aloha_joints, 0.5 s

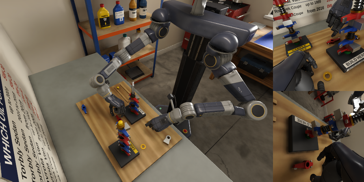R joints 12 62 -59 46 92 -84 -120, 564 -7 75, 28 29 -91, -72 70 0, 24, tips 15 20 124, 15 74 125, 6 43 74, -10 40 65, -21 39 59. L joints 84 57 -111 111 59 -40 31, 420 153 57, -8 -46 -88, -99 17 0, 23, tips 17 -21 106, 17 -73 107, 6 -44 74, -10 -40 66, -21 -39 59. Torso joints 586. Base. Camera 792 462 808, -43 -55 -72, -79 61 1
[1.465, 0.988, -1.940, 1.935, 1.021, -0.705, 0.546, 0.23, 0.017, -0.021, 0.106, 0.017, -0.073, 0.107, 0.006, -0.044, 0.074, -0.010, -0.040, 0.066, -0.021, -0.039, 0.059, 0.214, 1.085, -1.027, 0.809, 1.604, -1.474, -2.094, 0.25, 0.015, 0.020, 0.124, 0.015, 0.074, 0.125, 0.006, 0.043, 0.074, -0.010, 0.040, 0.065, -0.021, 0.039, 0.059, 0.586, 0.000, 0.000, 0.000]

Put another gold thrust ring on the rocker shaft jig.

[1.427, 0.878, -1.989, 1.865, 0.885, -0.674, 0.583, 0.24, 0.017, -0.021, 0.106, 0.017, -0.073, 0.107, 0.006, -0.044, 0.074, -0.010, -0.040, 0.066, -0.021, -0.039, 0.059, 0.214, 1.085, -1.027, 0.809, 1.604, -1.474, -2.094, 0.25, 0.015, 0.020, 0.124, 0.015, 0.074, 0.125, 0.006, 0.044, 0.073, -0.010, 0.040, 0.065, -0.021, 0.039, 0.060, 0.586, 0.000, 0.000, 0.000]
